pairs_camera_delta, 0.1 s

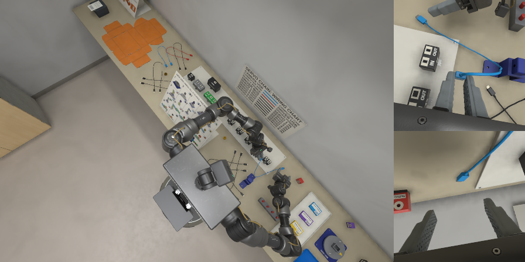R 622 301 1447, 53 -36 77, -72 -67 19, 72. L 441 186 1413, 32 70 64, -78 58 -25, 15. Base. Camera 2284, 6 -32 -94

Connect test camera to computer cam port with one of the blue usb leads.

R: position x=+9 y=-23 z=-1 rotation rx=-0.1 ry=+3.5 rz=+6.7 | L: position x=+0 y=+0 z=+0 grip=-15 | base forward=+0 left=+0 turn_left=+0.0
